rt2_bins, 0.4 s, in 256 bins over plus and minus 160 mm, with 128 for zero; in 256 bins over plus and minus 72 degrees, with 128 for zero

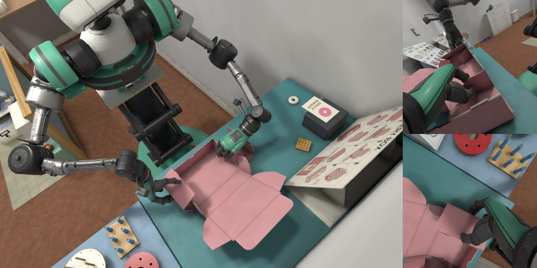R 519 -135 830, 22 71 -67, 4 -69 -72, 57, tips 15 11 124, 23 82 125, 6 84 125, -10 40 66, -21 39 59. L 494 102 772, -17 -33 -93, 0 94 -34, 0, tips 19 -41 122, 27 -53 126, 9 -53 126, -10 -43 56, -22 -42 51. Camera 921 -145 1633, -53 23 -82, 60 78 -17

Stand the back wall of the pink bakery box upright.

0 129 111 156 109 128 129 99 127 122 128 128 131 128 128 129 129 128 128 129 128 128 128 128 128 128 128 128 128 255 128 128 128 128 128 128 128 128 128 128 128 128 128 128 128
